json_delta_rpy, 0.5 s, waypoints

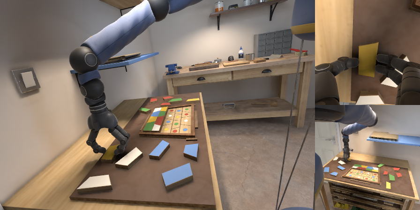R 898 -168 29, 0 0 -100, -97 25 0, 41, tips 0 -32 159, 15 31 161, -15 31 160. Base. Camera 718 419 388, -6 -94 -32, -98 11 -16

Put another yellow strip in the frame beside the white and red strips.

{"arm": {"position": {"x": -0.7, "y": 0.3, "z": 8.6}, "grip": 0.16, "thumb": {"thumb_x": 0.0, "thumb_y": 5.0, "thumb_z": -1.0}, "index": {"index_x": 0.0, "index_y": -4.0, "index_z": -1.0}, "middle": {"middle_x": 0.0, "middle_y": -4.0, "middle_z": -1.0}}}
